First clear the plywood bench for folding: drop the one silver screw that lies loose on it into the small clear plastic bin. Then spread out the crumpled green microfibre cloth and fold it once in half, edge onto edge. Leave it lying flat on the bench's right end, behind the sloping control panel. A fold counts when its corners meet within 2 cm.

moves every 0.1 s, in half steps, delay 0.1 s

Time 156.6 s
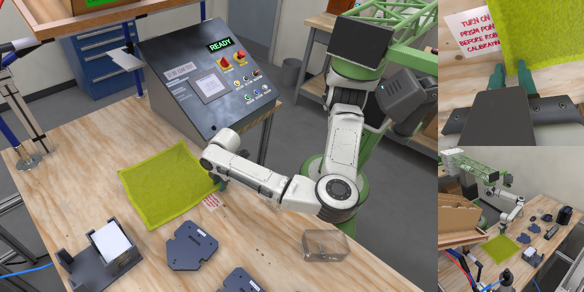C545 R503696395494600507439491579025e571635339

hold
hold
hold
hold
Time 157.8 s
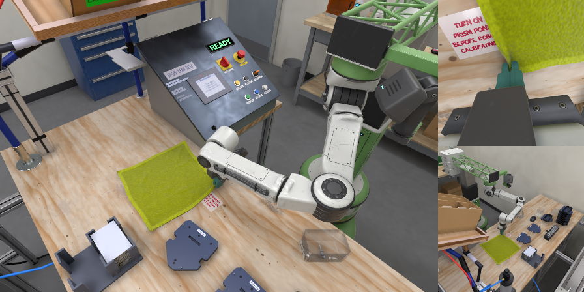C545 R501696397494600507439491579004e568635340

hold
hold
hold
R496488507
R494470512499502497500
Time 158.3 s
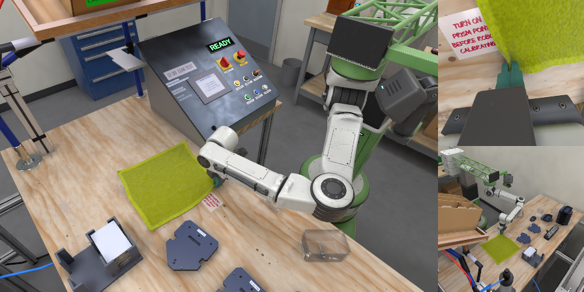C545 R501696398494600507439491579004e568635341

R486440522501502494500
R476414533504500493500e454450515
R463406551505500491500
R453414570505500487500
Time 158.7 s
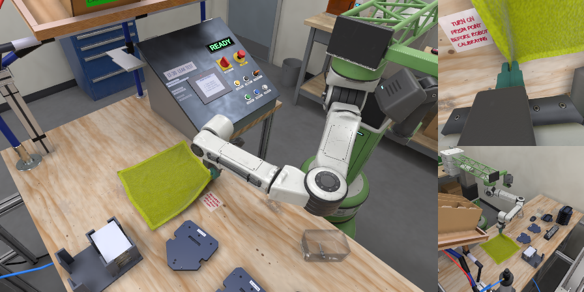C545 R497682403498600509439492579004e558626344

R441436584507502481500
R435456595508502480500e395478581
R431482599507500481500e399490592
R430504601507500481500e405506602
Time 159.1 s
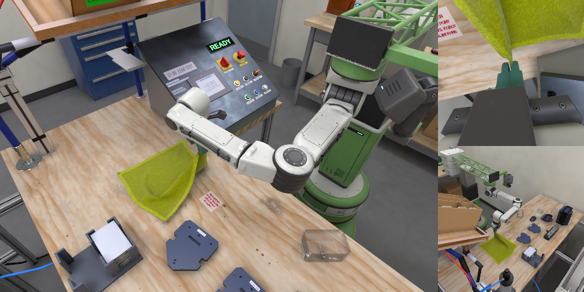C545 R484670421511598514439496579003e536621361

R433532596507502481500e416524605
R439550588506502483500e432528602
R453560570505500487500
R464558553505500489500
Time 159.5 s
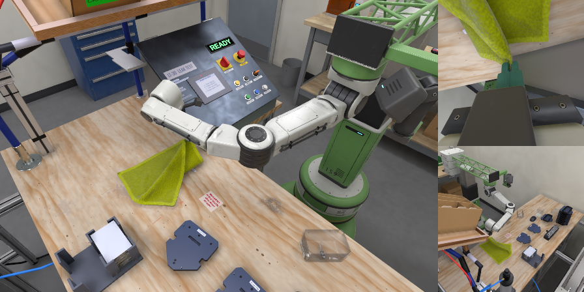C545 R471677441525595519439500580003e521627382

R472556537504500493500
R478554529502500496500
R485546521501500498500
R490536515501500498524
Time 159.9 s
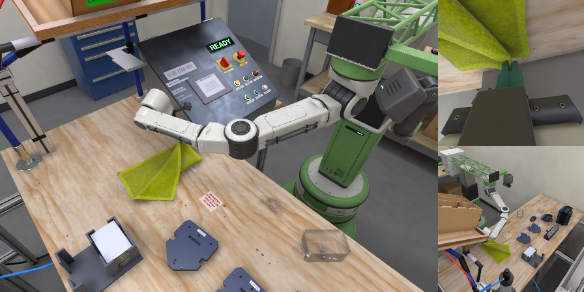C545 R465688449530593522440501580003e517634392

R494520508
hold
hold
hold
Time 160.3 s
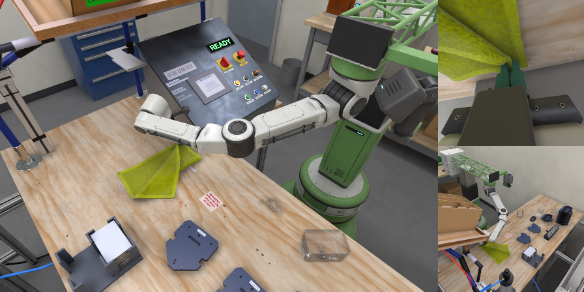C545 R464692450530593522439501580016e517635394

hold
R500496500
R500484500
R501466498
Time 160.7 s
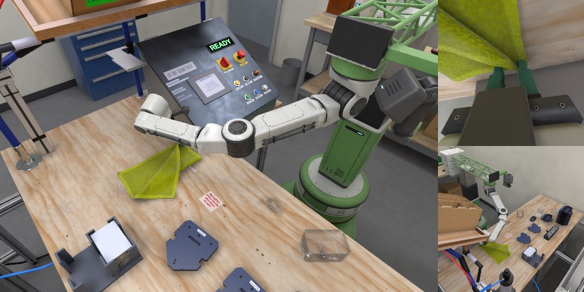C545 R464692450530593522439501580027e517635394

R506434488e500462482
R512410472497500501500e505446469
R519402442492500512500e522434435
R525408416484500523500e540434410
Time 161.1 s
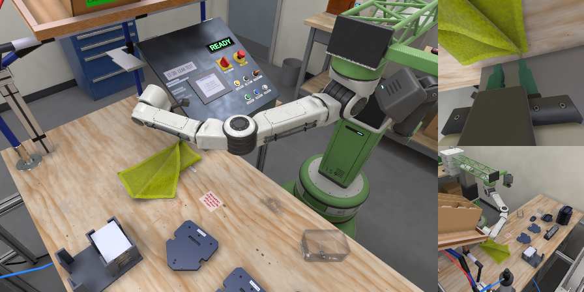C545 R465677446529594520439501580027e519624386

R532412399481500528500e556430401
R532416399482500527500
R532422404482500522500
R526430414485500520500
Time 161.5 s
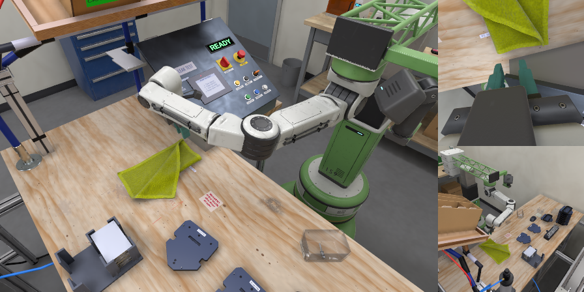C545 R471661428512599509439500579027e528613371

R520450439488500514500
R513470462493500510500
R506486483
hold
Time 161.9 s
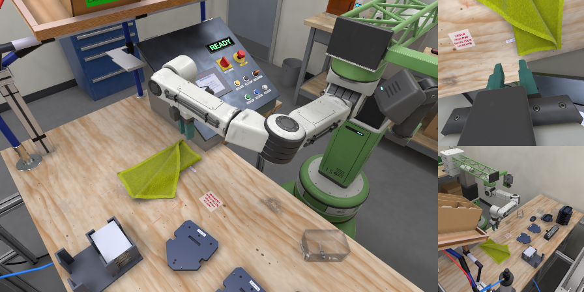C545 R476649414499600500439499579027e538605361

hold
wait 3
R499500502
hold
hold
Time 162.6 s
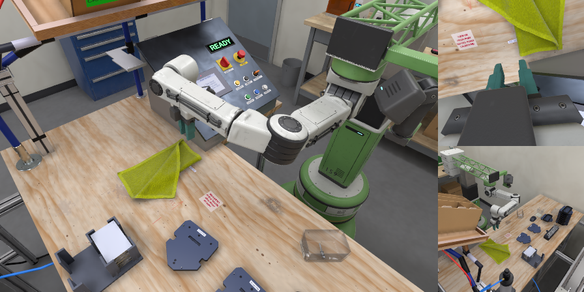C545 R476649413500600501439499579027e538605361

hold
R496510494500494500500
R490522484499484502500
R483542467501470503500e510518485
R476560451503458504500e515524480
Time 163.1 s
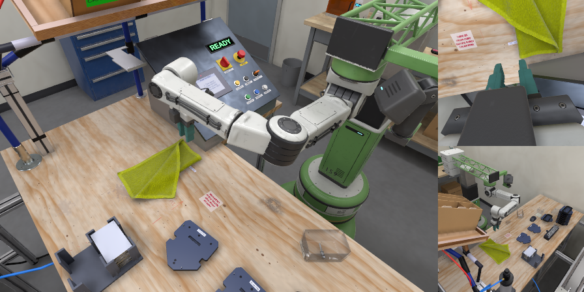C545 R474653411499600500433499575027e538607359

R469578439504446506500
R463588432502440505500
R462590429502436505500
R463590432504438506500
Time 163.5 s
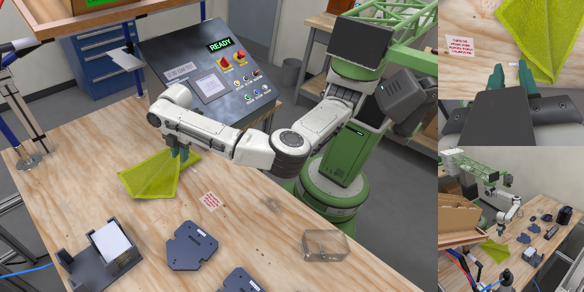C545 R467669398496600501410496542027e541617356

R468588441504446506500e508546493
R476584451502458505500
R487572473500476504500
R496560491
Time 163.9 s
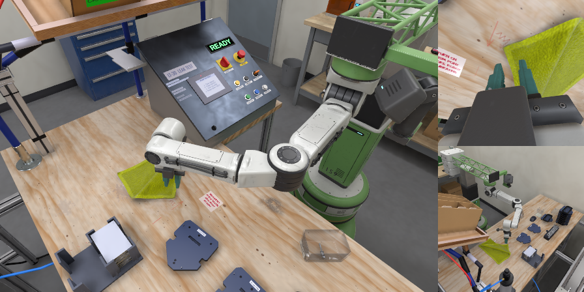C545 R461688386492600501401492508027e543627355

R498542499
R500526500
R500512500500500500500
R499504502500500500497
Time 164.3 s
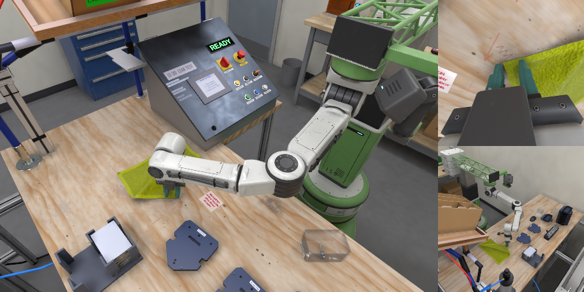C545 R461696386491600501401491506028e543631355

hold
hold
R500502500
hold
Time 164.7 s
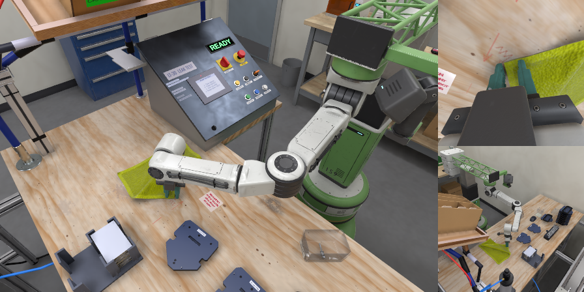C545 R461696386491600501401491506025e543631355

R502502501
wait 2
R502502501500500500490
R499502502500500500490
R499502502499500497490
R499502502499500497490
R502502501500500500492
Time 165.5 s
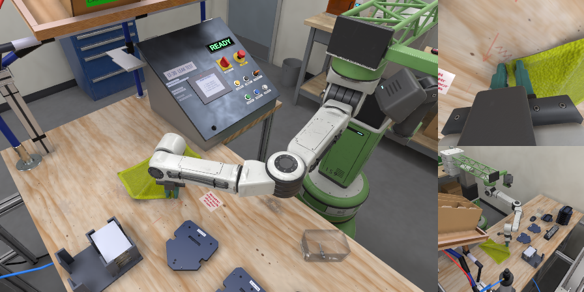C545 R460696386491600500401491506013e542631356

R503502499500500500493
hold
hold
hold
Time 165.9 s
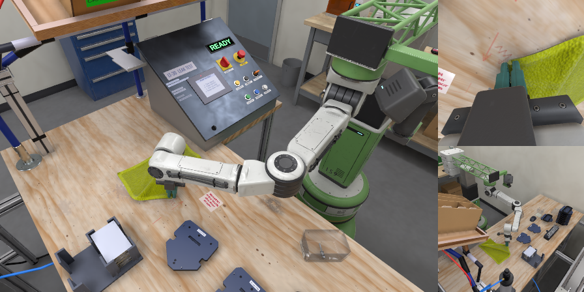C545 R461696386491600500401491506007e542631355

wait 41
R498504499
R493504501
R488504501
R488504501
R490502502
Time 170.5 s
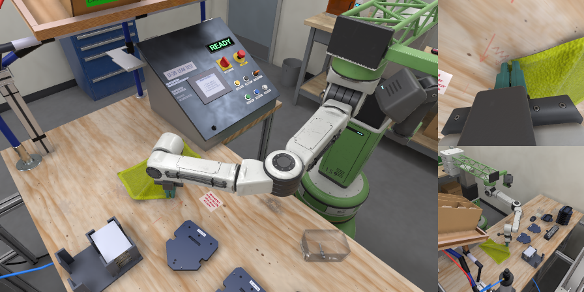C545 R459696386491600500401491506007e541631357

hold
hold
hold
R496490503500502500500
R491474504499506502500e491480504
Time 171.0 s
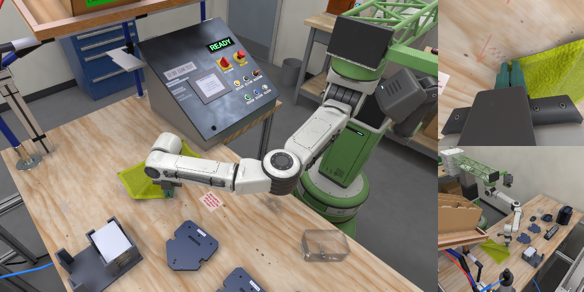C545 R458696386491600500401491506006e540631357

R481448511498510504500e484464510
R469426516495514504500
R449420530492526507500
R428428539489538512500
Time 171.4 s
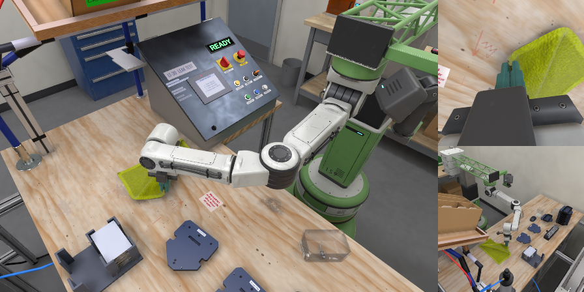C545 R454686388489599499401489513005e538625359

R410448548487546516500
R402472551486550518500e445482573
R398502553484552519500e446496578
R402524551484552519500
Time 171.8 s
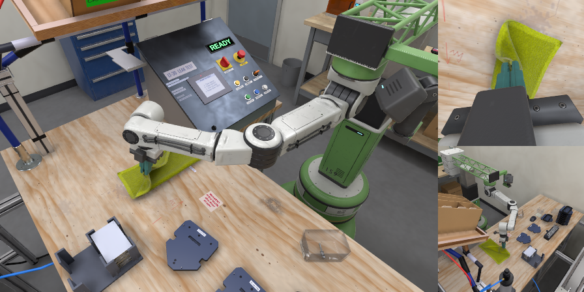C545 R434675399477597496414482548005e524619376

R417542543487546516500
R433554533491538513500
R451554524493526510500
R465552520495516506500
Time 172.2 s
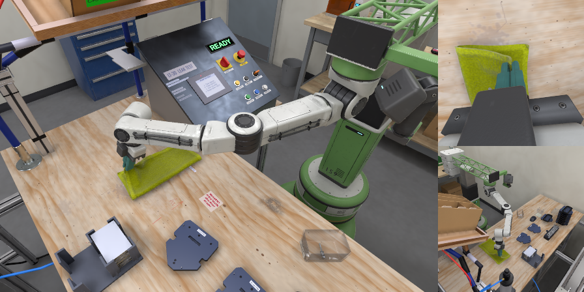C545 R419683406467594496433479572005e518624387

R476542512497510505500
R486532506498506504523
R494516504
hold
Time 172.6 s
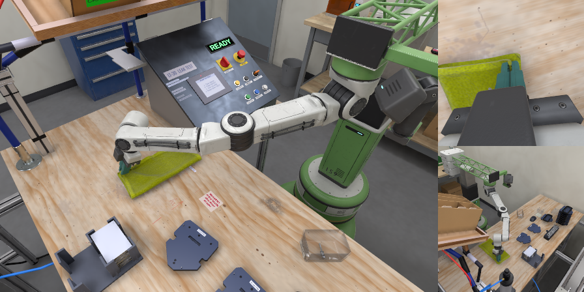C545 R413692409463593497441480578005e515630396

R498500499
hold
hold
hold
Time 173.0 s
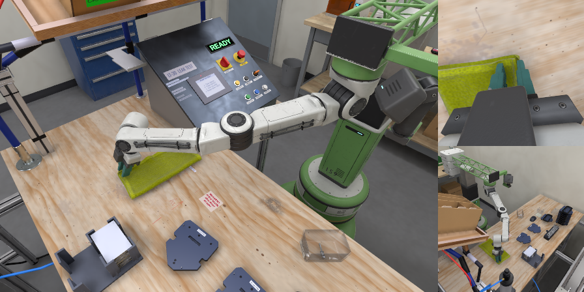C545 R412692409463593497441479578026e515630397

hold
R502496501
R502486501
R502470501
R506444505
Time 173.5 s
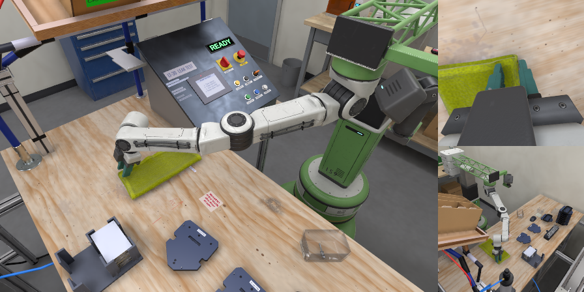C545 R413691410463593497441479578028e515628395

R515424514
R537416533500500491500e506446476
R559418551502502483500e507442481
R574424565502502479500e503448490
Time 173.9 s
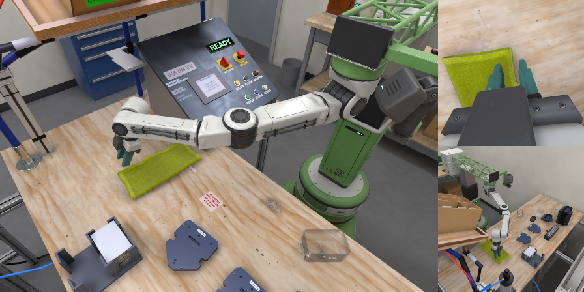C545 R418675414466594497440481578028e517618391

R581432571502500479500e503456495
R581432573502500479500e501458503
R582432572502500479500e497460510
R584434573503500477500e497464514
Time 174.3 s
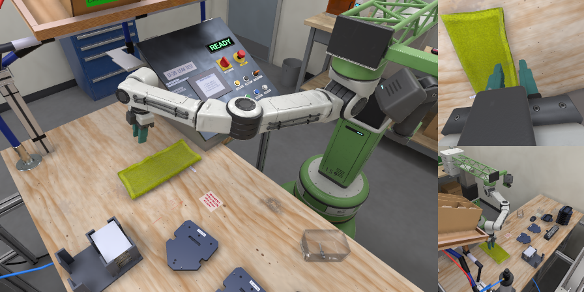C545 R434660429480598498438489578028e518609390

R581434573503502477500e496466521
R573440567502502479500e497468523
R563448557500500482500
R546462542502500488500
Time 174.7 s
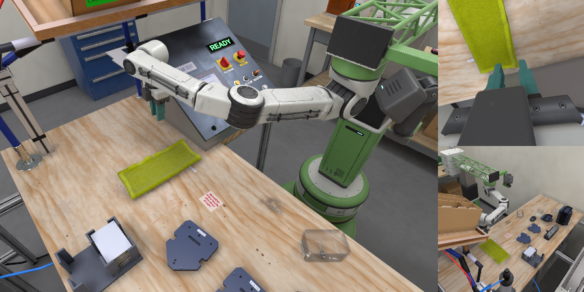C545 R449649441493600499438497578028e517604392

R529476526502500492500
R514490512
hold
hold
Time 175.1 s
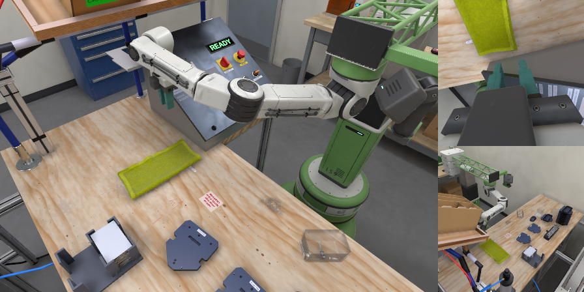C545 R456643447500600500438500578028e517601395

hold
R495510488500500500540
R488522476497500501540
R477542452495500504540
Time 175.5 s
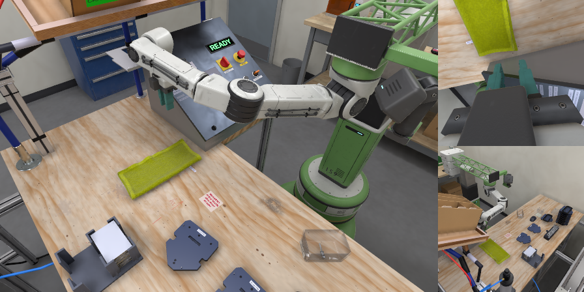C545 R454645445500600499438500578029e517603394

R467560433494500508540
R458576415494498508500e513530462
R455580409494498508500
R457576413494500508500
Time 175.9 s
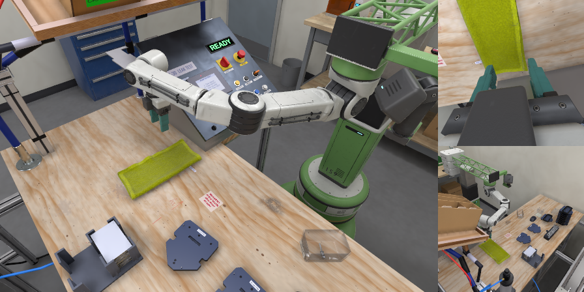C545 R446660429494600495437500578066e519609387

R462570422494500508500
R472550445496500507500
R484530465497498505500
R492512485
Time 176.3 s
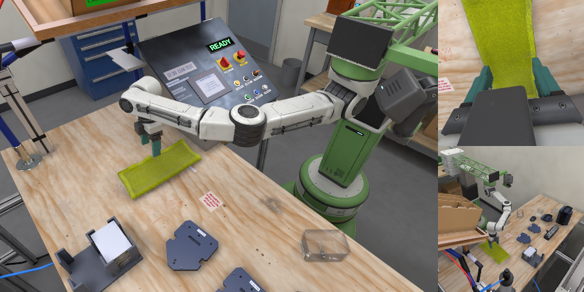C545 R440671417490599492437500578069e520614384

hold
hold
hold
hold
R503512499495502504500
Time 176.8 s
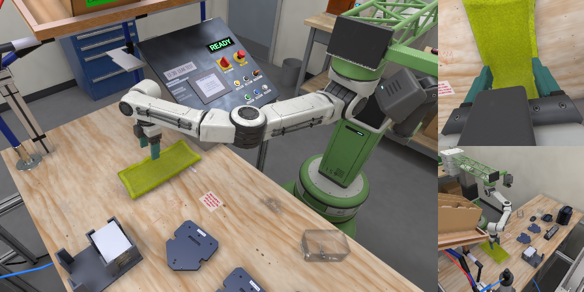C545 R440672416490599491436500577069e520615384

R504530497493502510500
R505558494488500514500e511514479
R506578492487498516500
R506580496490500511500
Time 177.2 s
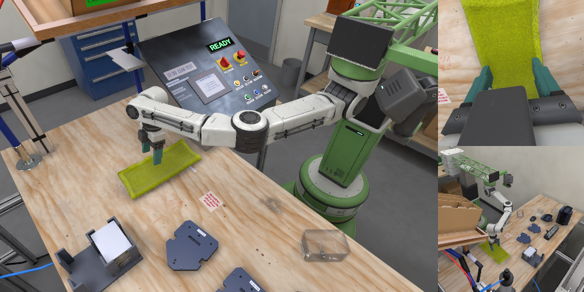C545 R441683415481597484437500577069e522619380

R503568499
R500546500
R501528498
R500514500
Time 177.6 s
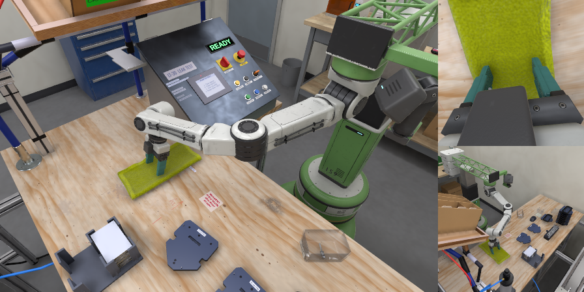C545 R441694414479596482437501577069e522625380

R500504500
hold
hold
R496502495
R486502488
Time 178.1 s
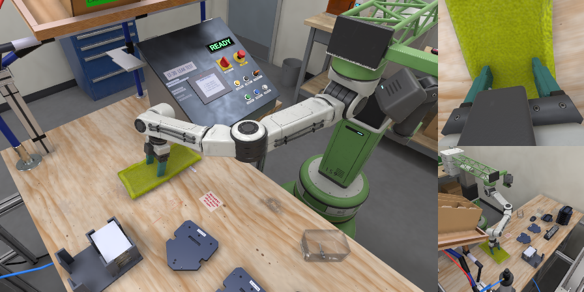C545 R441694414479596482437500578069e522625380

R474500476e495498509
R462502465e491502518
R449500456e489504526
R440502451e484508539
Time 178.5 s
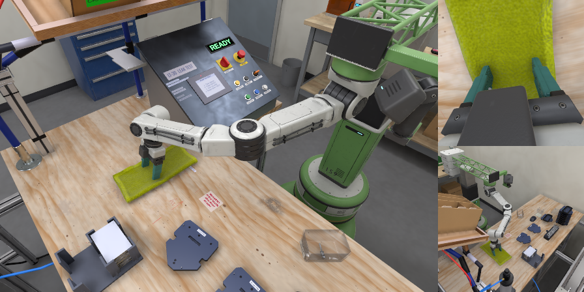C545 R436694410479596482437500577069e521625382

R443502453499500502500e479508545
R451502459
R466502469
R479500480
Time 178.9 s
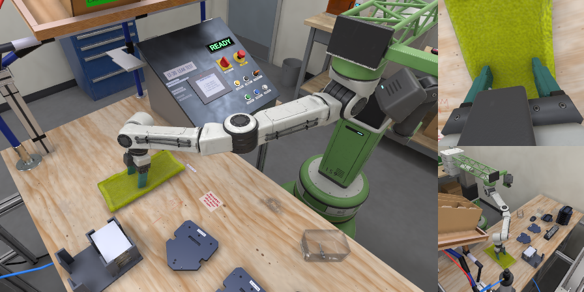C545 R424694400479596483437500578069e516627393

R489490490
R496474498
R502446505
R506422514501500498500
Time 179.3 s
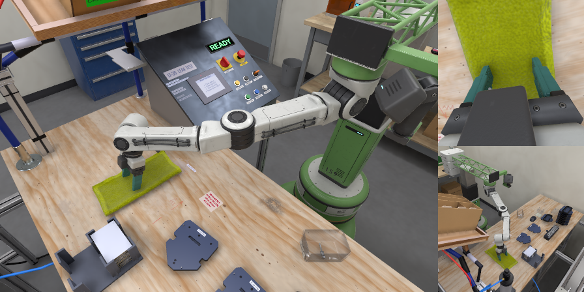C545 R422691398478596482437500578069e516624393

R517408533505500494500
R527406557510500489500
R535408572512500486500
R538412578511500483500e496452525
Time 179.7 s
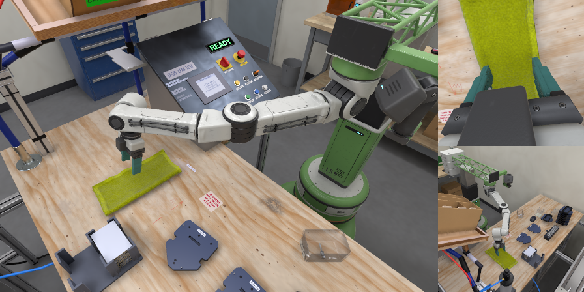C545 R426672407483598487437500578069e516615394

R539416581513500484500e494450529
R537416580513500484500e496458534
R535424572512500486500e493466535
R531436563508500488500
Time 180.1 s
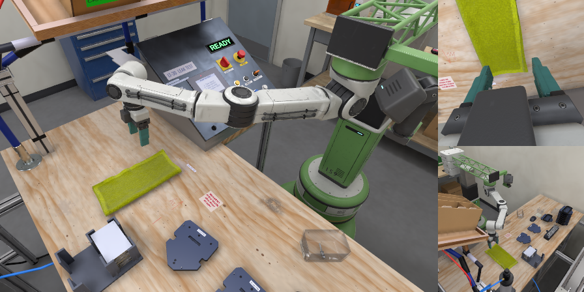C545 R434654424494600496437500578069e514606400

R523456543506500492500
R513472527505500494500
R505488512
hold
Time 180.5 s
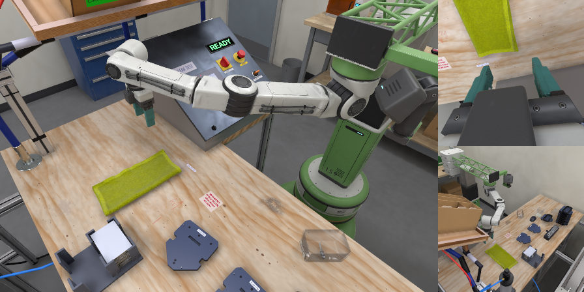C545 R438646432500600500437500577069e514603404

hold
hold
hold
hold
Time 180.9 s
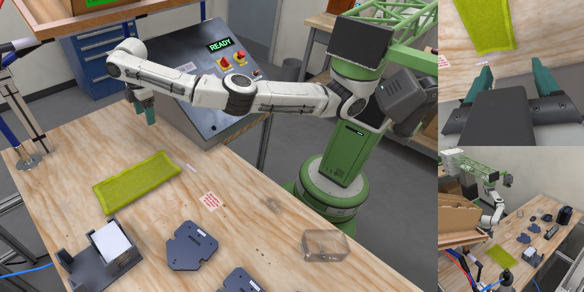C545 R438646432500600500437500577069e514603404

hold
hold
hold
hold
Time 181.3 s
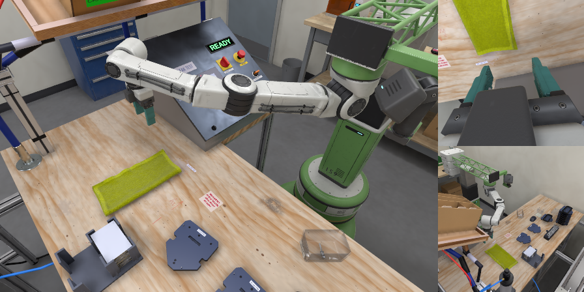C545 R438646432500600500437500577069e514603404

done
